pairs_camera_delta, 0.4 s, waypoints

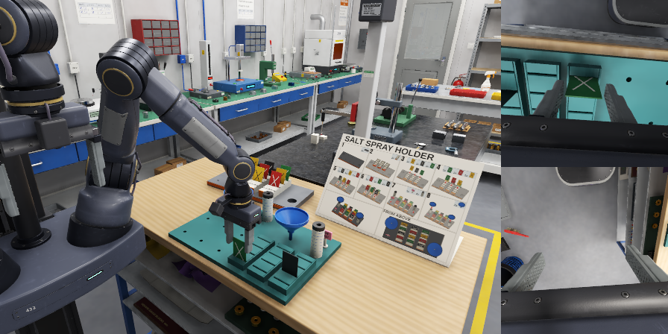R -282 35 481, 0 92 39, 65 -29 70, 110. L -30 201 864, -1 92 39, -77 -25 58, 55. Base. Camera 601, 0 -92 -39

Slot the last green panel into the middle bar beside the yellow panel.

R: position x=+0 y=+0 z=+0 | L: position x=+0 y=+0 z=+0 rotation rx=-0.1 ry=+0.1 rz=-0.2 grip=-21 | base forward=+0 left=+0 turn_left=-0.1
